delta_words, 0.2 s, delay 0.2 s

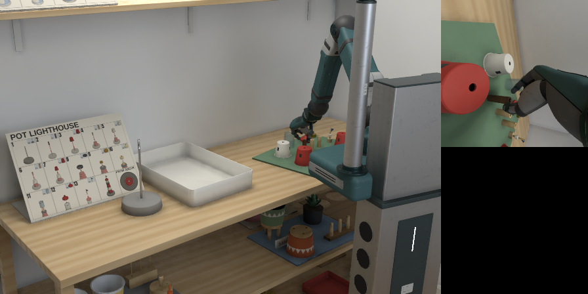R 349 751 2228, 34 83 45, -80 0 61, 17, tips 15 24 125, 15 69 126, 6 44 74. Base. Camera 833, 0 33 94, 100 0 0

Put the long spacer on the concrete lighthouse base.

R right 6 down 19 away 8 cw 1t501500500i500500500 B500500500
